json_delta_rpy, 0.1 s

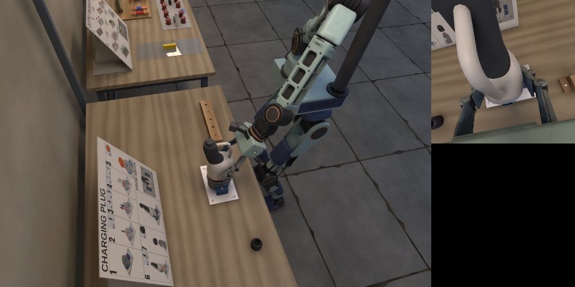R 453 335 124, 59 -2 -81, -1 -100 2, 73. Base. Camera 646 880 999, -18 -58 -79, -97 24 4

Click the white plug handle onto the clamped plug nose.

{"arm": {"position": {"x": 0.8, "y": 1.0, "z": -5.0}, "rotation": {"roll": -0.6, "pitch": 0.5, "yaw": 0.0}, "grip": 0.46}}
